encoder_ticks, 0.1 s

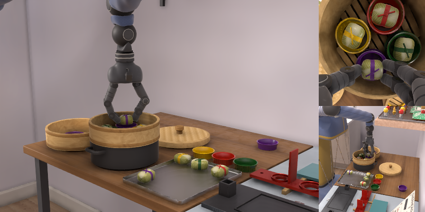R joints 111 43 -119 125 -70 4 16, 619 -219 130, 0 0 -100, -89 46 0, 36, tips 0 -30 176, 15 29 177, -15 28 178. Torso joints 669. Base. Camera -120 -1376 471, 59 78 -22, 80 -60 -1
3312,2542,698,3469,1250,2098,2228,36,0,-30,176,15,29,177,-15,28,178,669,0,0,2048

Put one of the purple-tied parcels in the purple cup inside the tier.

3306,2542,697,3469,1253,2091,2228,21,0,-29,176,15,28,177,-15,27,178,669,0,0,2048
